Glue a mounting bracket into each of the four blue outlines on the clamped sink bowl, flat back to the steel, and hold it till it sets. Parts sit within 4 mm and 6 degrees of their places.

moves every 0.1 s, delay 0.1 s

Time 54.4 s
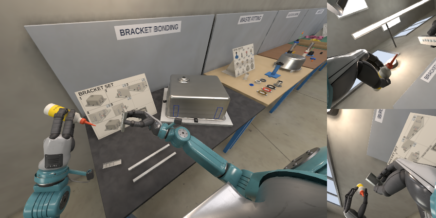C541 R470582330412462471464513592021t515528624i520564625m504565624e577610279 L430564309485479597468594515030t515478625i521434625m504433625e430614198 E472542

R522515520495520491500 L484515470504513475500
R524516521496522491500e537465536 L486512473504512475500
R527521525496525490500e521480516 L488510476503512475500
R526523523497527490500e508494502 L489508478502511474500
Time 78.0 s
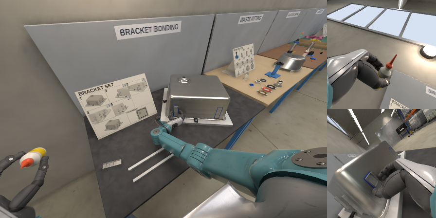C541 R522634392506511599600496495038t515520624i521573625m504573626e537603298 L418572285502482598576564510030t514478624i521434625m504432625e451611174 E472542

Rt500501500
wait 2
Lt501491499i500504500 E505501
E526504
E557510
E588515
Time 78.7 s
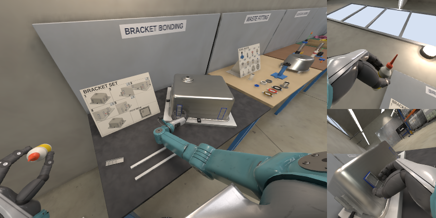C542 R538633389515511598599496485038t515520624i521573625m504573626e543603295 L423572294512482598576564502030t515478625i521433626m504432625e446610179 E478543

E604518
E601518
E578514
hold
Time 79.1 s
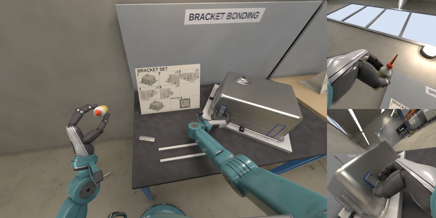C547 R600632360555511583584496445038t515520624i521573625m504573626e566601272 L456571321551482584571564471030t515478625i521433626m504432625e429609208 E502547

hold
hold
hold
hold
hold
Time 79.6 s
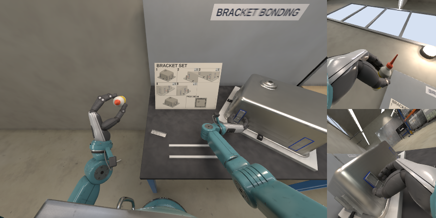C547 R609632353560511579580496440038t515520624i521573625m504573626e568601268 L462570324557482580568564466030t515478625i521433626m504432625e427609213 E506548

hold
R497499496t500496500i500504500m500504500
R493498491
R488498484
R485498479500498501500
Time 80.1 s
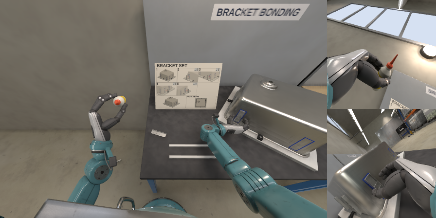C547 R606631350560511579580496440045t515517624i521577625m504577626e569604263 L462570324557482580568564466030t515478625i521433626m504432625e427609213 E506548

R489499482500488503500
R495499487500478505500
R497500490500472505500e543506450 Lt502491498i500505498
R496500492500470504500e547497456
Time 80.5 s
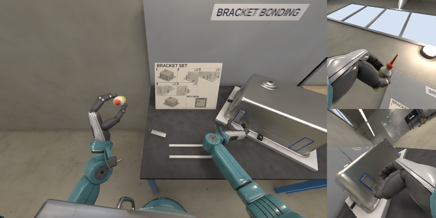C547 R601631344536515592593501464046t515517624i521577625m504577626e580610243 L462570324557482580568565466030t515478625i521433625m504432625e427609213 E506548

R494500494499470503500e546491463
R493500495499470501500e544485470
R492500497499470500500e543481477
R491501498498470499500e540477484
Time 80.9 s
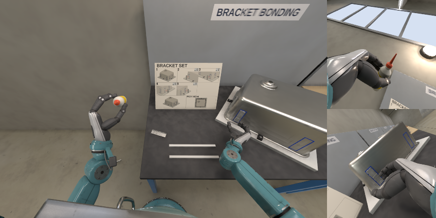C547 R597631342492517598600503507046t515516624i521577625m504577626e599604230 L462570324557482580568565466030t516477624i521433625m504432625e427609213 E506548

R489501499497471497500
R487500500498471495500
R485500502498471494500
R483500504497471492500
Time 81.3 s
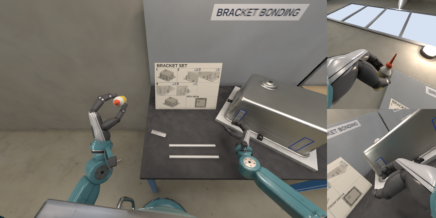C547 R589631341453522585587498549046t515516624i521577625m504577626e612595227 L462571324557482580568564466030t516477624i521433625m504432625e427609213 E506548

R481499505496472491500
R478499506496472490500
R474499507496473488500
R471500508495474486500 Lt499491498
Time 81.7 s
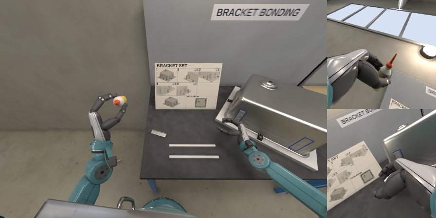C547 R578632342427536558559491580046t515516624i521577625m504577626e617588233 L462571324557482580568564466030t516477624i521433625m504432625e427609213 E506548

R467499508495475485500
R464499509494476484500
R460500509493478482500
R455500508493480480500
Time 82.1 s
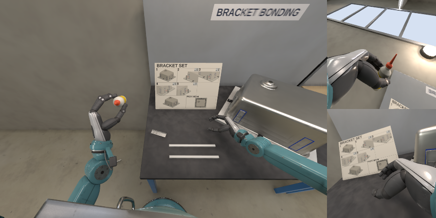C547 R562633345423558527525489596046t515516624i521577625m504577626e621577250 L462571324557482580568564466030t515478624i521433625m504432625e428609213 E506548

R446501507492482478500
R442502505491485476500
R440504503490490475500e464515535
R439506501491496474500e456512540
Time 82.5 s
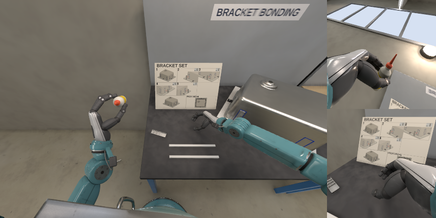C547 R539636346444583502501499600046t515516624i521577625m504577626e609582264 L462570324557482580568564466030t515478624i521433625m504432625e428609213 E506548

R438507496492502473500e445513539
R438509492494507473500e434513536
R441510488497513474500e426512529
R446511486499517476500e421510521
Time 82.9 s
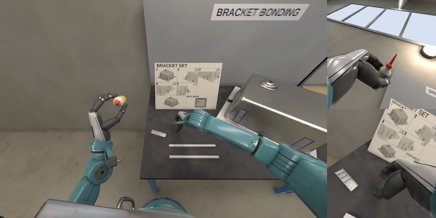C547 R514640343480598497512506599046t515516624i521577625m504577626e583588279 L463570324557482580568564466030t515478624i521433625m504432625e428609213 E506548

R457509486501516481500e431506511
R470507488502513487500e447502504 Lt501491499
R485504493501507493500
R496502497
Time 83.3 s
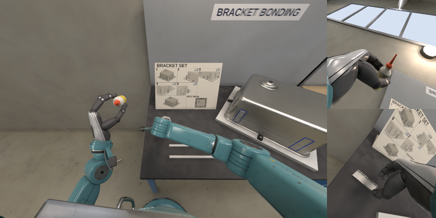C547 R501643339499600500531500595046t515516624i521577625m504577626e560589282 L462570324557482580568564466030t515478624i521433625m504432625e428609213 E506548

hold
R501501500500500500500
Rt500504500i500497500m500497500
R499502499i500498500m500499500
R499504499500501500500t501511499i500493499m500496499
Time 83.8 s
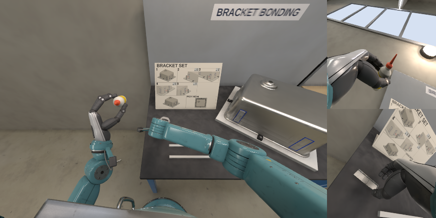C547 R501643338500600500531500595045t515517624i521577625m504577626e560589282 L462570324557482580568564466030t515478625i521433625m504432625e428609213 E506548

R499506499t500501500i500499500m500499500
R498506500500501500500t500507499i500495499m500496499
R499506500t499496500i500501500m500499500
R499505500
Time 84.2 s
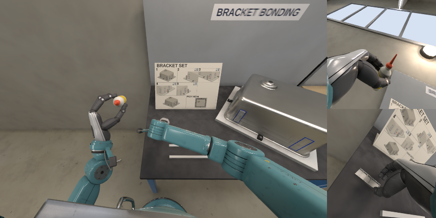C547 R500645338500600500532500595032t515525624i521571625m504573625e558590281 L462570324557482580568564466030t515478625i521433625m504432625e427609213 E506548

R499505499t500496501i500502501
R500505499t500498501
R500506500
R500506501e499497503
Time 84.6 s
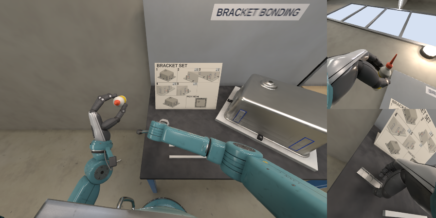C547 R500647338500600500532500595038t515520624i521573626m504573625e558590281 L462570324557482580568564466030t515478625i521433625m504432625e428609213 E506548

R500504500e500495505
R500502500e501495504
R500503500
hold
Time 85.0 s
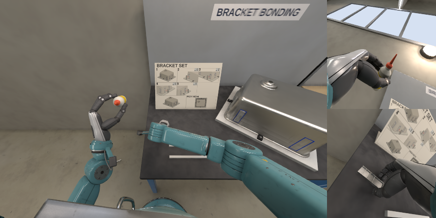C547 R500649338500600501532500595038t515520625i521573626m504573625e558589282 L462570324557482580568564466030t515478625i521433625m504432625e427609213 E506548

R500500500
Rt501501500
hold
hold
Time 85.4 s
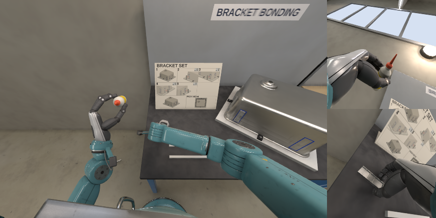C547 R500649338500600500532500595038t515520625i521573626m504573625e558589282 L462571324557482580568564466030t515478625i521433625m504432625e427609213 E506548

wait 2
Rt500503500i500497500m500498501
Rt500506500i500494500m500496500
Rm500495500
Rt500505500i500494500m500494500
R501500500t500505500i500494500m500495500
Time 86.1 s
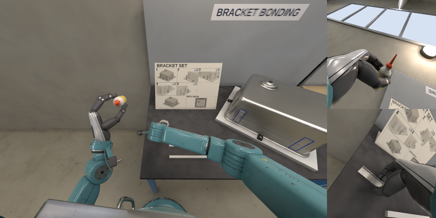C547 R500649338500600500532500595029t515525625i521568626m504569625e558589282 L462571324557482580568564466030t515478625i521433625m504432625e427609213 E506548

Rt500505500i500494500m500495500
Rt500500499i500499500m500497500
R500500500t500506498i500496498m500499499
Rt501511497i500493498m500498499
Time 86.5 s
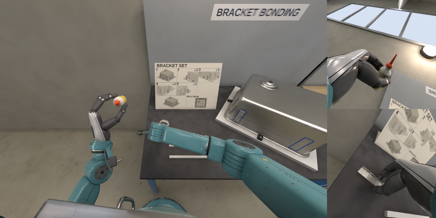C547 R500649338500600500532500595024t515526625i521564626m504565626e558589282 L462571324557482580568564466030t515478625i521433625m504432625e427609213 E506548

Rt501515496i499491497m500497498
Rm500496498
hold
hold
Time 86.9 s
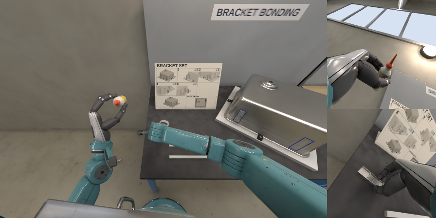C547 R500649338500600500532500595021t515528624i521564625m504565625e558589282 L462571324557482580568564466030t515478625i521433625m504432625e427609213 E506548

R500496500
R500491500
R500484500
R501477500499500502500
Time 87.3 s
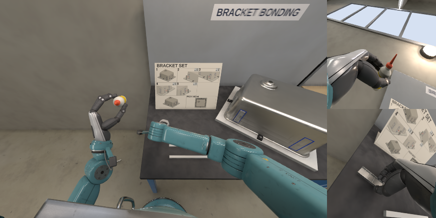C547 R500646338500600501532499595021t515528624i521564625m504565625e559588283 L462571324557482580568564466030t515478625i521433625m504432625e427609213 E506548

R504469500496497511500
R507463500494493522500
R509461500494492527500e550496496
R510462500494493529500e547496492 L501499500500499501500
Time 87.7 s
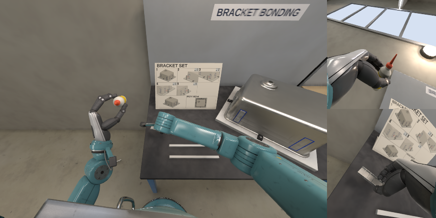C547 R501633338479598494525511596021t515528624i521564625m504565625e574586283 L462571324557482580568564466030t515478625i521433625m504432625e427609213 E506548

R510464500495494529500e543499487 L504498503503498505500
R511467499496495530500e539502482 L510497505506496510500
R511470499497497530500e535504478 L516497508509493516500
R512472499498498530500e531505476 L519495510512491521500
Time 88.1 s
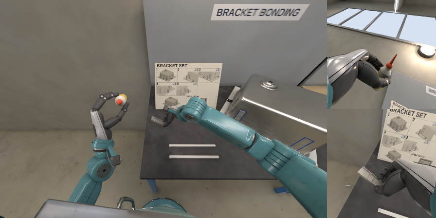C547 R504617337441579485509525596021t515528624i521564625m504565625e591587276 L465570326555483582562573473030t515478625i521433625m504432625e428610217 E506548

R511474497500499530500e527507475 L520495512513491523500
R511475497500499531500e522508474 L521495512513491523500
R511476496501500531500 L521495512513491523500
R511477496502502530500 L521495511513491523500
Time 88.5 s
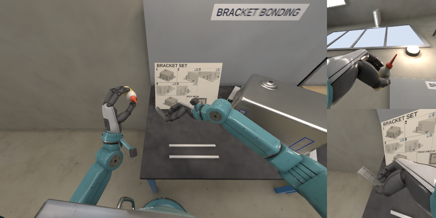C547 R508604336413546483495526596021t515528624i521564625m504565625e600590265 L474568331549484586536593497030t515478625i521433625m504432625e427613229 E506548

R509479494503503529500 L520496511512491522500
R508480494503503530500 L521495511512491522500
R508481493504504530500 L521495512513491523500
R507481493505505529500 L520496512513491523500t501491498i500504500m500504499
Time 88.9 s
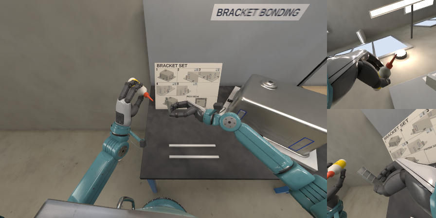C547 R512593334401505488489518598021t515528624i521564625m504565625e600598253 L483565336542483589502598518030t515478625i521433625m504432625e427613240 E506548

R505481491507507528500 L520496511513491522500
R504482490508508527500 L520496511512491522500
R503485491507507523500 L516496509510493519500
R501489493506505517500 L512497507507495514500
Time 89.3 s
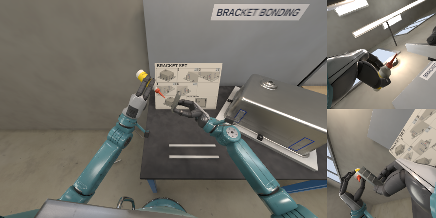C547 R515583330406466497495504600021t515528624i521564625m504565625e581611238 L491564341535478591467588534030t516477624i521433626m504432625e426612250 E506548

R500494496504503510500 L506498504504497507500
R500498498 L502499501
hold
hold
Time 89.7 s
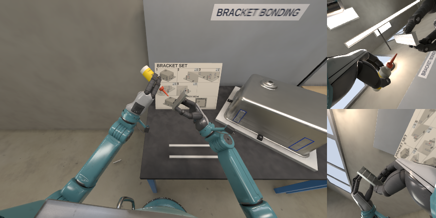C547 R515581329411455499499499600021t515528624i521564625m504565625e574613236 L494563342534476591458583537030t516477624i521433626m504432625e425612252 E506548

B500499499
B500493489
B501482472
B501471456
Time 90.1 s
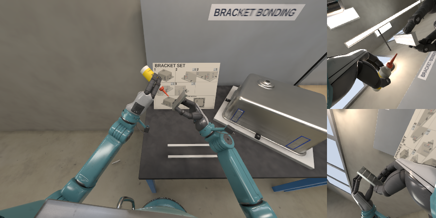C547 R515581329411455499499499600021t515528624i521564625m504565625e575613236 L494563342534476591459583537030t516477624i521433626m504432625e426612252 E506548

B500465448
B500466450
B500474462
B500487479
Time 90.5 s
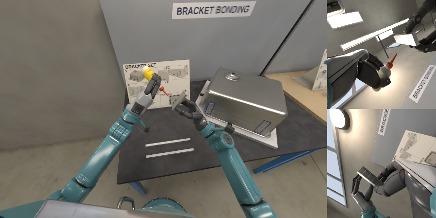C547 R515581329411455499499499600021t515528624i521564625m504565625e573613236 L493563342534476591458583537030t516477624i521433626m504432625e425612252 E506548

B502494489
Lt499491499 B507490481
B513480463
B517472449
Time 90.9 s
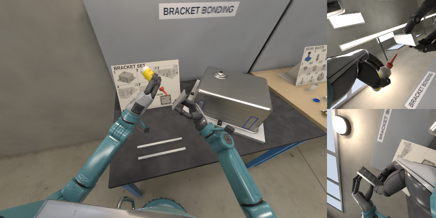C547 R515581329411455499499499600021t515528624i521564625m504565625e575613236 L494563342534476591459583537030t516478625i521433626m504432625e426612252 E506548

B518469445
B516472450
B511480464
L499500499 B505491483
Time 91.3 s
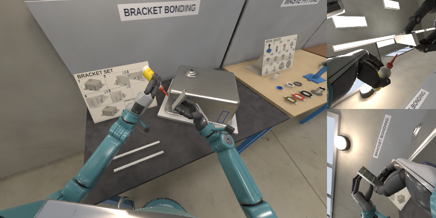C547 R515581329411455499499499600021t515528624i521564625m504565625e573613235 L493563342534477591458583537030t515478625i521433626m504432625e425612252 E506548

hold
hold
hold
hold
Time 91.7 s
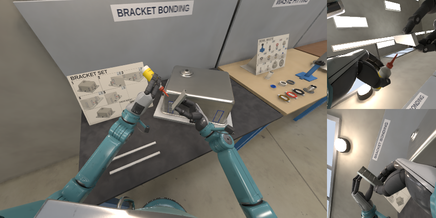C547 R515581329411455499499499600021t515528624i521564625m504565625e574613236 L494563342534477591458583537030t515478625i521433626m504432625e426612252 E506548

hold
hold
hold
hold
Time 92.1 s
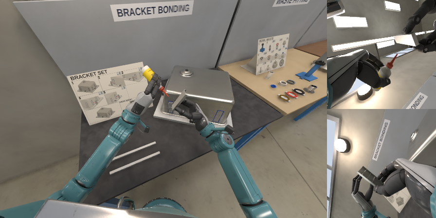C547 R515581329411455499499499600021t515528624i521564625m504565625e574613236 L494563342534477591458583537030t515478625i521433626m504432625e425612252 E506548

L505508494
Rt500513497i500491497m500497499 L510516489
L512515489
L510509492
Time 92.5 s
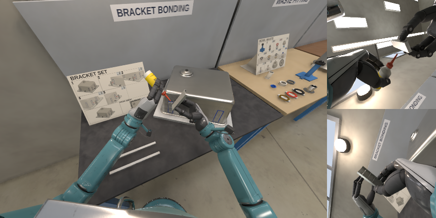C547 R515581329411455499499499600021t514528624i521563625m504565625e574613236 L497568339534476591458583537030t515478625i521433626m504432625e428613248 E506548

L507506495
L505502497
L505495498
L506489499
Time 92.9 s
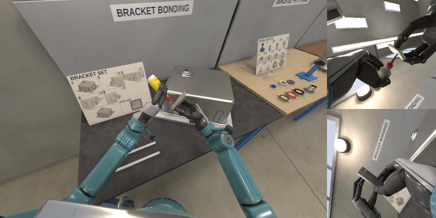C547 R515581329411455499499499600021t514528624i521563625m504565625e574613236 L500568337534477591458583537030t515478625i521433626m504432625e430613247 E506548

L507486500
L507485500
L506485500
L506485500
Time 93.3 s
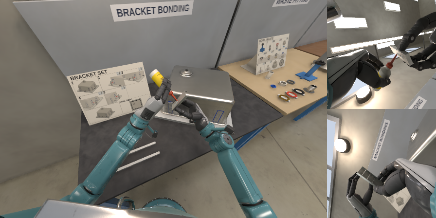C547 R515581329411455499499499600021t514528624i521563625m504565625e574613236 L503562337534477591458583537030t515478625i521433626m504432625e432613249 E506548

Rt503514497m500496499 L507485500
L506486500t499491498i499505499m501503499
L501489502
L495493505
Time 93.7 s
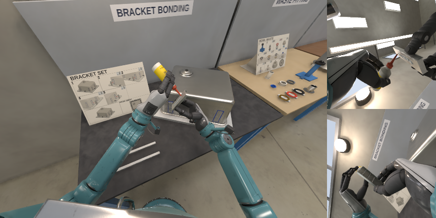C547 R515581329411455499499499600021t515528624i521564625m504565625e574613236 L505557337534477591458583537030t515477625i520433626m505432625e434613252 E506548

L487497508
L482500510
L481505509
L482508507
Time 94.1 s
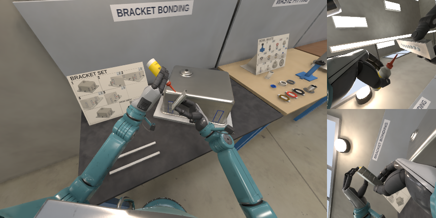C547 R515581329411455499499499600021t515528625i521564625m504565625e574613236 L498557341534476591458583537030t515477625i520433626m505432626e429612254 E506548

L489507504
hold
hold
hold
R504502501504501495500 L494502497497502495500
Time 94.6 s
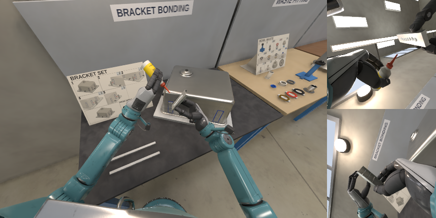C547 R515581329411455499499499600021t515528625i521564625m504565625e574613236 L495558342534477591458583537030t515477625i520433626m505432626e426612254 E506548

R508505502508502489500 L486505493494505489500
R513507502512503483500 L479509488491509484500
R515508502515503479500 L473511485490511480500
R516508503516504477500 L471512484489511478500
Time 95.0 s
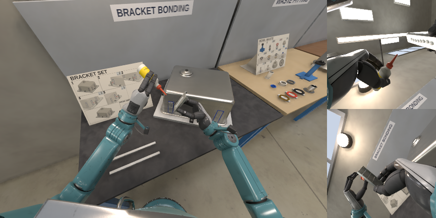C547 R519584329404473497501485599021t515528625i521564625m504565625e580611238 L488561338539479590477592531030t515477625i520433626m505432626e424612245 E506548

R516508503517504477500 L472512485488511477500
R515509502517503477500 L474511486488511477500
R515509502516503477500 L475509486488511477500
R515508502516504477500 L477508488487510478500
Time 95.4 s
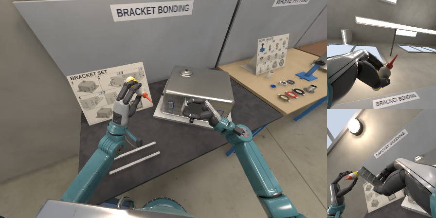C547 R525589331400508500497462592021t515528625i521564625m504565625e588608240 L477566332548481586514598514030t514477625i520433626m505432626e421612233 E506548

R515508501516504477500 L479507489487510478500
R514509501516503477500 L481506490486509478500
R514509502516503477500 L483505491486508478500
R514509501517503477500 L485504492485508478500
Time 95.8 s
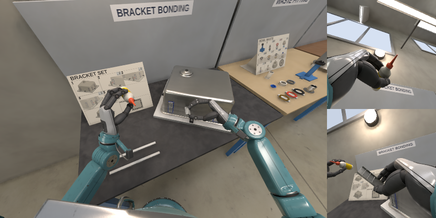C547 R532594332409541511485444581021t515528625i521564625m504565625e596605240 L468569327554481582546588490030t514477625i520433626m505432626e422610222 E506548

R514509501516503477500e517491496 L487503493485508479500
R514510501516503477500e517491495 L490501495488506483500
R514510501516503477500 L493500497491503487500t501491499i501505499m499503499
R513511501516503477500 L497500498495502493500
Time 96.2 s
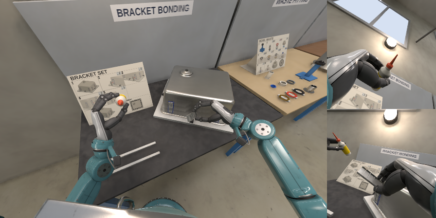C547 R539599333429564528466434567021t515528625i521564625m504565625e602601238 L463570325557482580566569469030t514477625i520433626m505432626e427609214 E506548

R514511501516503477500
R514511500516503477500
R514511501516503477500 L500500500500499500500
R514513501516502477500
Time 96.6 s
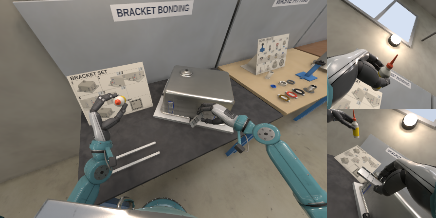C547 R546604334456575548446434553021t515528625i521564625m504565625e606599234 L463570324557482580568565466030t514478625i521433626m504432626e427609213 E506548

R515513501516502477500
R515513501516502477500
R516514501517502477500 Lt502491498
R516515502517502477500
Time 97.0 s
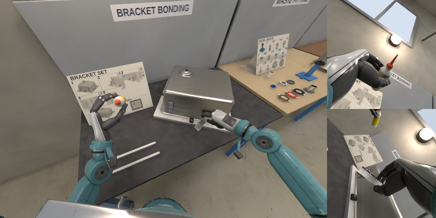C547 R554610336484572568426446540021t515528625i521564625m504565625e608598229 L463570324557482580568565466030t515478625i521433626m504432625e428609213 E506548

R517515502517502477500
R518516502517502477500
R519517502517501478500
R520517503517501478500
